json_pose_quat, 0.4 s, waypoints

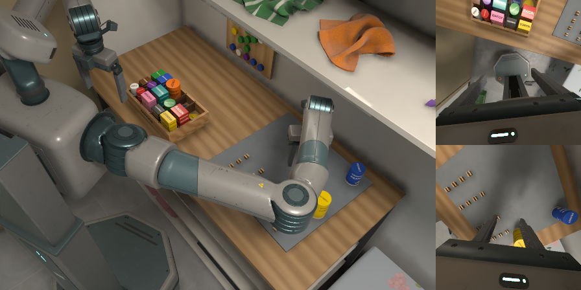R 451 -623 151, 0 1 -100, 45 -90 -1, 63. L 284 10 339, 0 0 -100, 0 -100 0, 128. Base. Camera -333 -711 1177, 55 28 -79, 46 -89 0
{"right": {"position": [0.451, -0.623, 0.151], "rotation": [0.006, -0.973, -0.229, 0.001], "gripper": 0.063}, "left": {"position": [0.284, 0.010, 0.339], "rotation": [0.001, -1.000, 0.000, 0.001], "gripper": 0.128}, "base": [0.000, 0.000, 0.000]}

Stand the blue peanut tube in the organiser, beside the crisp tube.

{"right": {"position": [0.431, -0.786, 0.144], "rotation": [0.000, -0.971, -0.237, -0.002]}, "left": {"rotation": [0.000, -1.000, 0.000, 0.001]}}
